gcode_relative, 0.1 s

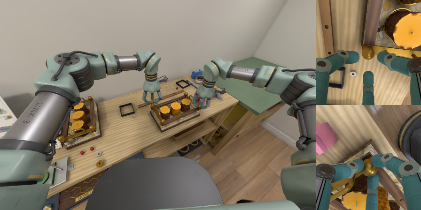R 545 -293 91, 0 0 -100, -72 69 0, 18, tips 0 -16 145, 18 2 146, -9 14 145. L 568 -5 125, 0 0 -100, -50 -87 0, 32, tips 0 24 146, 21 -13 146, -21 -12 146. Base. Head -4 45. Camera 109 -7 552, 70 -4 -71, -6 -100 0

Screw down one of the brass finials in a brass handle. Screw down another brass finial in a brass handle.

T1 G91 G1 X0.0 Y0.0 Z0.0 A0.0 B0.0 C0.0 S2.9
T2 G91 G1 X0.0 Y0.0 Z0.0 A0.0 B0.0 C0.0 S32.0
